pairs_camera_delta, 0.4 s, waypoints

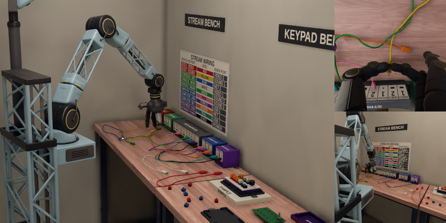R -59 95 2939, 4 96 28, -30 -25 92, 4, tips 0 -16 158, 30 96 176, 0 12 160, -30 97 176. Base. Camera 818, 1 -97 -23

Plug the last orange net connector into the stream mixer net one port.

position x=-29 y=-14 z=+92 rotation rx=+0.0 ry=-30.1 rz=-10.2 grip=-4 thumb thumb_x=+0 thumb_y=+17 thumb_z=-12 index index_x=+0 index_y=-1 index_z=+0 middle middle_x=+0 middle_y=-25 middle_z=-17 ring ring_x=+0 ring_y=-2 ring_z=+1 | base forward=+0 left=+0 turn_left=+0.0
